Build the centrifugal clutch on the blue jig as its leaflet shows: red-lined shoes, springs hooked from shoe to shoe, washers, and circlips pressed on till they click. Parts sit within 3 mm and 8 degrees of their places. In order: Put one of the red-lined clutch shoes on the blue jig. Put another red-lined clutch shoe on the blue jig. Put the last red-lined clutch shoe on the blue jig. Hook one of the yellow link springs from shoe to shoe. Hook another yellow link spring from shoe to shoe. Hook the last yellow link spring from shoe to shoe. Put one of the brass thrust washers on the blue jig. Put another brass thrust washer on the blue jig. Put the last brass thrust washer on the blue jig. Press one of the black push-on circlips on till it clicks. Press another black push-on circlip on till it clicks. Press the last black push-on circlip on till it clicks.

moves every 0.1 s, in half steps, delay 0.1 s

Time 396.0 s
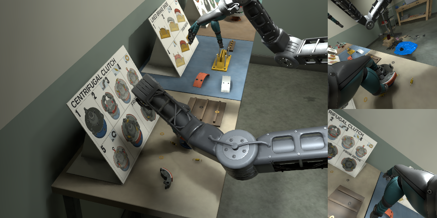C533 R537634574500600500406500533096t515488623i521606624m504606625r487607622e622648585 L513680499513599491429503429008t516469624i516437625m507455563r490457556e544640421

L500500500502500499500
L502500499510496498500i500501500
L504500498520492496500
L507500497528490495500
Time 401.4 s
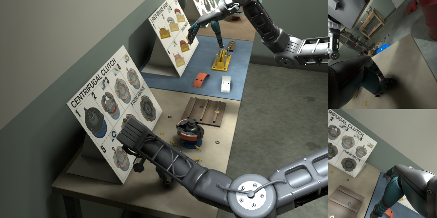C533 R537634574500600500406500533096t515488623i521606624m504606625r487607622e622648585 L503692459496597524401500483004t515467624i515438625m507456571r490460563e546647390

L519444531500508500500i503517494m500500497
L535446555500514500500t502481493i503518493m500500497r500499497e485472521
L547450574500518500500t503477491i504522491m500500497e481468534
L552448580500522500500t503474489i505525489m500500497r500499497e480462542
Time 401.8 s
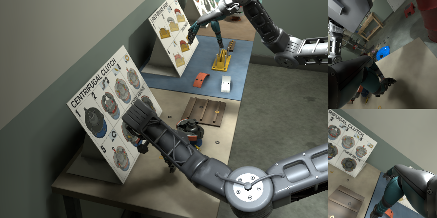C533 R537634574500600500406500533096t515488623i521606624m504606625r487607622e622648585 L508681467497597524401500490004t515467624i515439625m507456567r490459559e545643392

L555450581499522498500t503471487i505528487m500500497e482466552
L555448583502522499500t504468485i507531484m500500497r500499498e483464559
L555450583502522499500t504465483i507535482m500499498e486462562
L553450584502522499500r500499499e491464568
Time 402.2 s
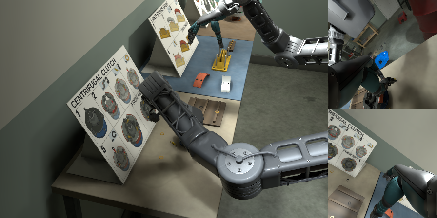C533 R537634574500600500406500533096t515488623i521606624m504606625r487607622e622648585 L520671484501597524400500506003t516466624i515439625m507456564r490458557e541636402

L553454582500522500500i507534482r500499499e494458571
L551464579500520500500e501466571
L543498564502516499500e506488558
L532536547502512499500e508500540
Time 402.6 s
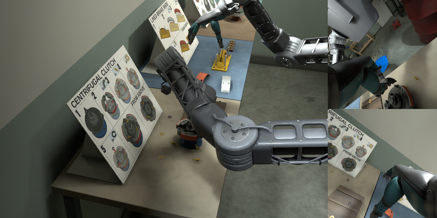C533 R537634574500600500406500533096t515488623i521606624m504606625r487607622e622648586 L531662500505597523402500521004t515466624i516439625m507455563r490457556e540628417

L518556523e503502518
L505550507e500504506
L500530500
L500512500
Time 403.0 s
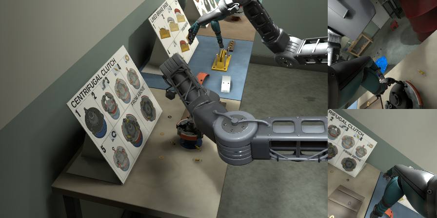C533 R537634574500600500406500533096t515488623i521606624m504606625r487607622e622648585 L534673505506597523403500524004t515466624i516439625m507455563r490457555e541628422

hold
L500498500500502500500
hold
hold
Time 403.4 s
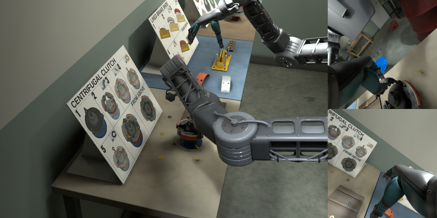C533 R537634574500600500406500533096t515488623i521606624m504606625r487607622e622648585 L534673505506597523403500525004t515466624i516439625m507455563r490457555e541629422

L497500499502498499500
L496502495506494498500
L494502491509492496500
L495504493507494497500
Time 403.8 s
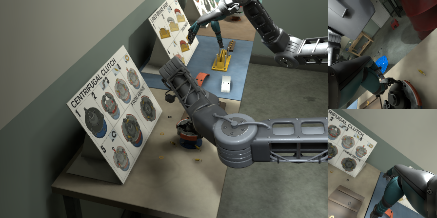C533 R537634574500600500406500533096t515488623i521606624m504606625r487607622e622648585 L534673505507596526403501523004t515466624i516439625m507455563r490457555e541630421

L497506499
L501506502
L501504502
L502504499
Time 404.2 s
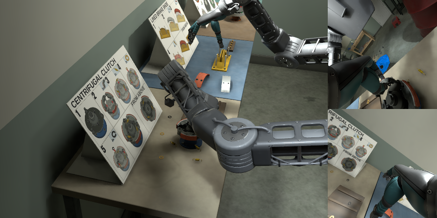C533 R537634574500600500406500533096t515488623i521606624m504606625r487607622e622648585 L533675504507596528402501521004t515466624i516439625m507455563r490457555e541631419

L500504500
L500504500
L500504500
L500506500
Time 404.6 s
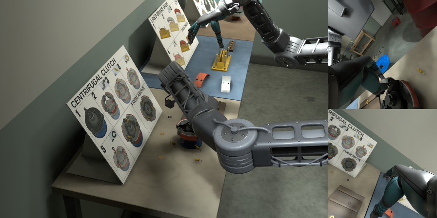C533 R537634574500600500406500533096t515488623i521606624m504606625r487607622e622648585 L533676504507596528402501521004t515466624i516439625m507455563r490457555e541632419

L500508500
L500508500
L500510500499500503500
L500510500
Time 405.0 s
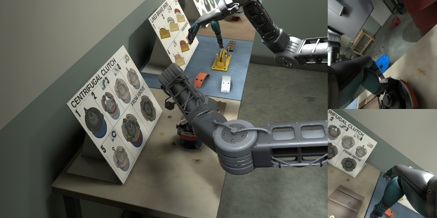C533 R537634574500600500406500533096t515488623i521606624m504606625r487607622e622648585 L533677504507596528402501521004t515466624i516439625m507455563r490457555e541632419

L500510500
L500510500
L500510500498500501500t506465483
L500506500
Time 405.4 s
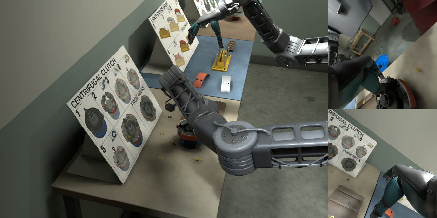C533 R537634574500600500406500533096t515488623i521606624m504606625r487607622e622648585 L533680504506596528402500521004t515466624i516439625m507455563r490457555e541633419

L500502500
hold
hold
Lt502481493i503519493
Lt501500500i500501500
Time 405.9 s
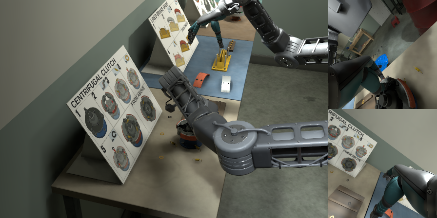C533 R537634574500600500406500533096t515488623i521606624m504606625r487607622e622648585 L533680504506596527402500521004t516466624i516439625m507455563r490457555e541633419

Lt500502500i500498500
Lt500503500i500497500
hold
hold
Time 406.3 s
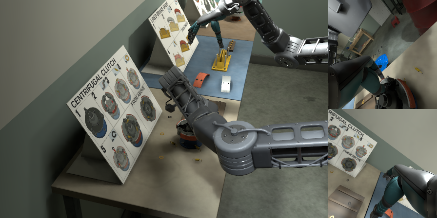C533 R537634574500600500406500533096t515488623i521606624m504606625r487607622e622648585 L533680504506596527402500521009t516470624i515436625m507455563r490457555e541633419

L500500500497498503500i500501500
L501498502492496512500
L502496504487496520500t500501500m500500502r500501503
L502496506484496524500m500501503
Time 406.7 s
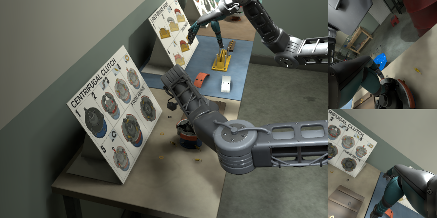C533 R537634574500600500406500533096t515488623i521606624m504606625r487607622e622648585 L533680504500597523402495519009t516470624i515436625m507455563r490457556e541633419

L500496506482494525500r500501503
L500496504483492526500t500501500m500500502
L500496504484494524500m500500501e498470516
L502498504487496520500i500502499
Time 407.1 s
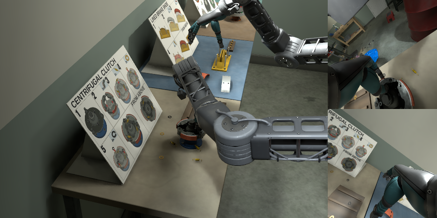C533 R537634574500600500406500533096t515488623i521606624m504606625r487607622e622648585 L533680505482598511403480516010t516471624i515435626m507456566r490458559e541628422

L499498503491496515500
Li500503499
L498498501499500503500i500504499
L498500501
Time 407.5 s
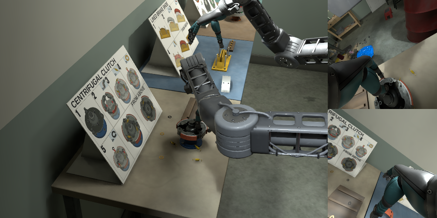C533 R537634574500600500406500533096t515488623i521606624m504606625r487607622e622648585 L533679505473596505405473516011t516471624i515434625m507456566r490458559e541625424

Li501505499
L498492501498500496500
L501476502498500490500i501506499
L501464502498500484500
